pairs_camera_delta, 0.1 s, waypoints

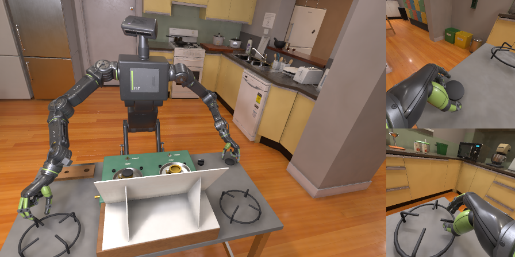R -553 307 772, 15 99 2, -59 11 -80, 30, tips 15 25 125, 24 69 125, 6 69 125, -10 40 66, -21 39 60. L 224 185 1291, -24 96 -16, -96 -22 16, 49, tips 15 -3 125, 15 -91 126, 6 -43 74, -10 -40 66, -22 -39 60. Camera 799, 11 -86 -50

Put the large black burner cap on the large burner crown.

R: position x=-1 y=+0 z=+0 rotation rx=+0.2 ry=+0.0 rz=-0.4 grip=+1 thumb thumb_x=+0 thumb_y=+0 thumb_z=+0 index index_x=+0 index_y=+0 index_z=+0 middle middle_x=+0 middle_y=+0 middle_z=+0 ring ring_x=+0 ring_y=+0 ring_z=+0 little little_x=+0 little_y=-1 little_z=-1 | L: position x=-3 y=+10 z=+0 rotation rx=-0.5 ry=+0.4 rz=+0.2 grip=-3 thumb thumb_x=+0 thumb_y=-1 thumb_z=+0 index index_x=+0 index_y=+0 index_z=+0 middle middle_x=+0 middle_y=+0 middle_z=+0 ring ring_x=+0 ring_y=+0 ring_z=+0 little little_x=+0 little_y=+0 little_z=+0
